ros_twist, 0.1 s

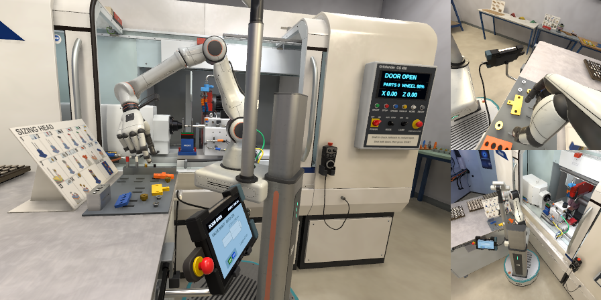R 313 307 1063, -18 -30 -94, -62 77 -13, 47, tips 22 19 176, 22 113 178, 9 62 105, -14 57 94, -30 55 84. Base. Camera -393 911 1273, 49 -85 -20, -86 -51 4

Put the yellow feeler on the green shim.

twist: {linear: {x: -0.135, y: 0.115, z: -0.151}, angular: {x: 0.09, y: 0.37, z: 0.52}}
gripper: {position: 0.048}
thumb: {thumb_x: 0.000, thumb_y: 0.000, thumb_z: 0.000}
index: {index_x: 0.000, index_y: 0.000, index_z: 0.000}
middle: {middle_x: 0.000, middle_y: 0.000, middle_z: 0.000}
ring: {ring_x: 0.000, ring_y: 0.000, ring_z: 0.000}
little: {little_x: 0.000, little_y: 0.000, little_z: 0.000}
cmd_vel: {linear: {x: 0.000, y: 0.000}, angular: {z: 0.00}}
